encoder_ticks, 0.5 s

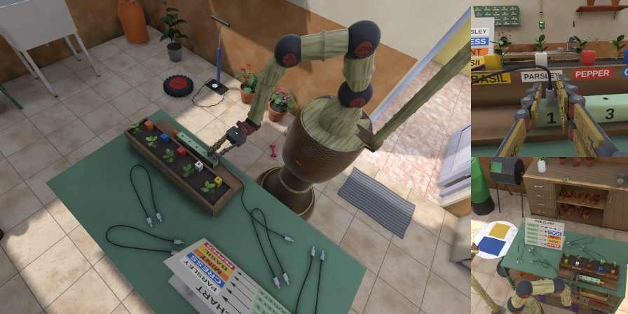R joints 51 25 74 77 125 88 2, 546 -278 75, 100 6 1, 6 -100 1, 24. Torso joints 307. Base. Camera 908 141 920, -43 -34 -84, -73 68 9
2631,2332,2895,2921,3470,3054,2076,24,307,0,0,2048

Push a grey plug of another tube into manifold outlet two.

2649,2311,2908,2947,3471,3063,2062,26,307,0,0,2048
